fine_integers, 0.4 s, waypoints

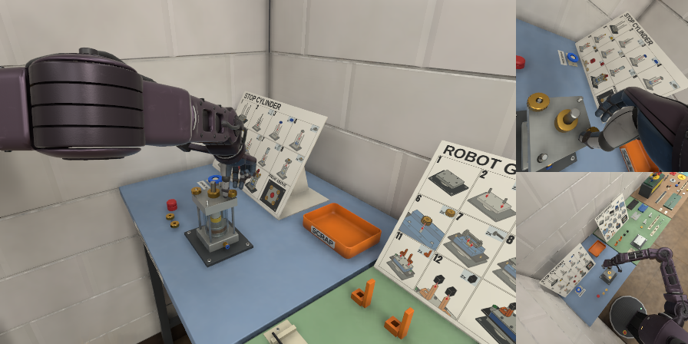R 546 -146 995, 0 0 -100, 75 66 0, 32, tips 25 15 105, 20 59 105, 6 60 105, -8 34 55, -18 32 50. Base. Camera 279 -691 1328, 47 77 -44, 85 -52 -1
54627,-14623,99474,-12861,-28618,-5,3214,2516,1472,10479,2025,5940,10547,560,5953,10548,-830,3405,5542,-1819,3246,4988,0,0,0

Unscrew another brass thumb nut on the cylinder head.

53615,-15991,99323,-12867,-28699,-15,2823,936,1990,10403,2027,5967,10555,530,5998,10510,-838,3438,5558,-1799,3258,4942,25,-14,0
